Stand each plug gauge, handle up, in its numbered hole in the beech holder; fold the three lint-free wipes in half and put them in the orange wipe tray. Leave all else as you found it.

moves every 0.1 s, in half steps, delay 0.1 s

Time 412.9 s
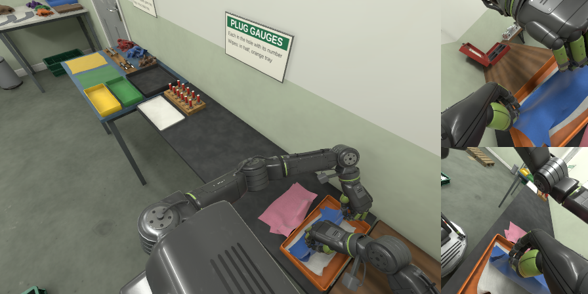C549 R571675297500600500437500577000t516544622i521557625m504556624r488552621l472554609e609635208 L607678323503600496454505589000t516454621i522442625m504444624r487445622l473444609e523639340

R507514487 L504514491
R507514489 L503512490
R507516489 L502512492
R507516489 L502514494
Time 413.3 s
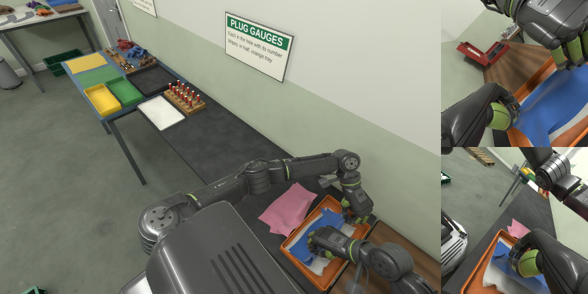C549 R573679294500600500437500577000t516544622i521557625m504556624r488552621l472554609e608637205 L608682321503600496454505589000t516454621i522442625m504444624r487445622l473444609e525640338

R504516491 L502514494
R504514491 L502512494
R504512491 L502512494
R504512493 L501512496
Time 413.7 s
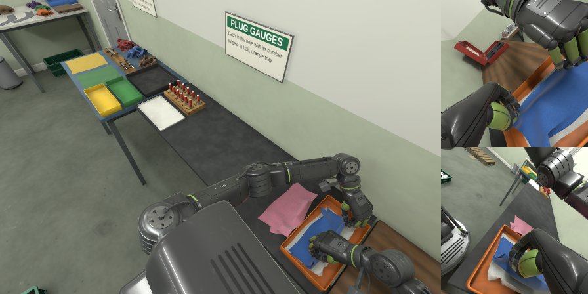C549 R575683292500600500437500577000t516544622i521557625m504556624r488552621l472554609e608639202 L609685319503600496454505589000t516454621i522442625m504444624r487445622l473444609e525642336

R503514495 L501510498
R503512495 L499508498
R501508496 L499508498
R499506498 L499506498
